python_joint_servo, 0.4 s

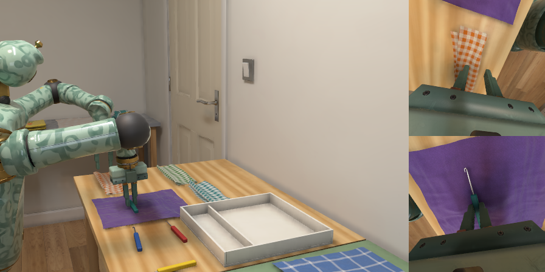R joints 117 14 -107 103 -111 87 -28, 488 -14 25, 5 0 -100, 100 0 5, 12. L joints 131 54 -111 125 -109 97 -52, 450 224 89, -1 0 -100, -100 0 1, 35. Torso joints 169. Base. Camera 189 -1307 521, 39 90 -21, 92 -40 -1
right.servo_j([2.050, 0.241, -1.875, 1.794, -1.942, 1.513, -0.490])
right.gripper.move(0.012)
left.servo_j([2.285, 0.942, -1.940, 2.190, -1.899, 1.693, -0.899])
left.gripper.move(0.035)
torso.move(0.169)
base.move(0.000, 0.000, 0.000)

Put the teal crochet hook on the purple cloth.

right.servo_j([2.040, 0.240, -1.881, 1.792, -1.950, 1.505, -0.485])
right.gripper.move(0.010)
